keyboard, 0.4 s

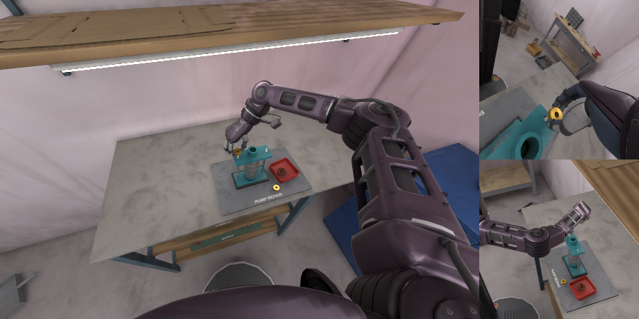R -8 415 367, 0 100 0, -89 0 -46, 20, tips 13 22 105, 20 54 105, 6 55 106, -9 35 47, -18 35 43. Base. Head -7 52. Camera 1525, 0 78 62, 100 0 0

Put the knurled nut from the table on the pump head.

> d1 f5 s1 x15
